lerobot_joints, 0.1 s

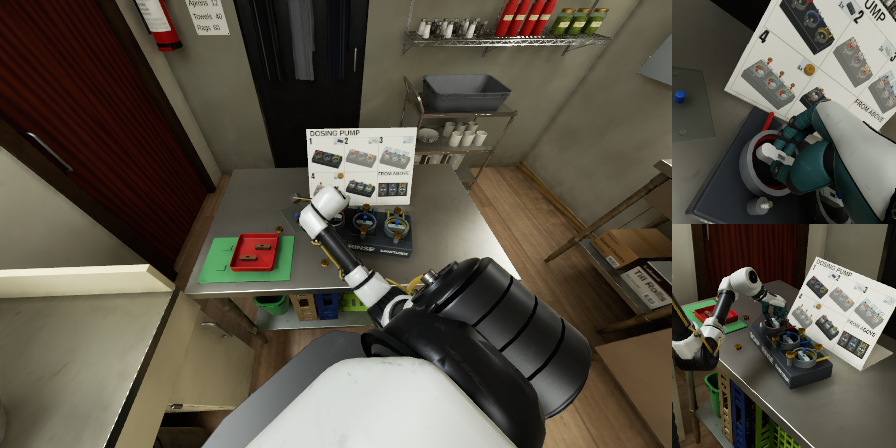R joints 10 14 102 -18 -84 48, 466 -389 94, 6 -6 -100, 65 -76 9, 11, tips 15 34 123, 23 60 125, 6 60 124, -10 43 56, -22 42 51. Torso joints 444. Base. Head -40 50. Camera 50 -53 682, 49 -41 -77, -64 -77 0
{"j1.pos": 9.6, "j2.pos": 13.7, "j3.pos": 102.5, "j4.pos": -17.9, "j5.pos": -84.0, "j6.pos": 48.1, "grip.pos": 11, "thumb_x.pos": 14.8, "thumb_y.pos": 34.1, "thumb_z.pos": 123.4, "index_x.pos": 22.7, "index_y.pos": 59.8, "index_z.pos": 124.6, "middle_x.pos": 6.0, "middle_y.pos": 60.1, "middle_z.pos": 124.4, "ring_x.pos": -9.9, "ring_y.pos": 42.8, "ring_z.pos": 55.8, "little_x.pos": -21.9, "little_y.pos": 42.0, "little_z.pos": 51.1, "t1.pos": 444.0, "forward.pos": 0.0, "left.pos": 0.0, "turn_left.pos": 0.0, "pan.pos": -40.0, "tilt.pos": 49.9}

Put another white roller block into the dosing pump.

{"j1.pos": 9.6, "j2.pos": 13.8, "j3.pos": 101.8, "j4.pos": -17.7, "j5.pos": -83.6, "j6.pos": 48.3, "grip.pos": 0, "thumb_x.pos": 16.5, "thumb_y.pos": 50.9, "thumb_z.pos": 117.5, "index_x.pos": 22.3, "index_y.pos": 51.8, "index_z.pos": 121.8, "middle_x.pos": 5.7, "middle_y.pos": 52.9, "middle_z.pos": 121.4, "ring_x.pos": -10.2, "ring_y.pos": 42.2, "ring_z.pos": 56.0, "little_x.pos": -21.4, "little_y.pos": 41.6, "little_z.pos": 51.1, "t1.pos": 443.9, "forward.pos": -0.1, "left.pos": -0.1, "turn_left.pos": 0.0, "pan.pos": -40.0, "tilt.pos": 49.9}
